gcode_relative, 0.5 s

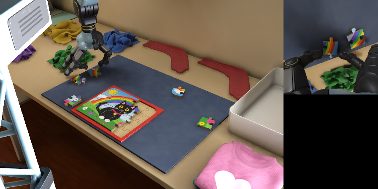R 793 54 800, -1 1 -100, -52 85 2, 47, tips 0 -36 158, 30 122 159, 0 34 161, -30 124 157. Camera -423 -435 1520, 81 18 -56, 19 -98 -4

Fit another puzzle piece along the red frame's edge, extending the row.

G91 G1 X2.2 Y0.2 Z-20.1 A0.0 B0.0 C0.0 S42.0
M100 (thumb) 0.0 3.7 0.0
M100 (middle) 0.0 -4.1 0.1
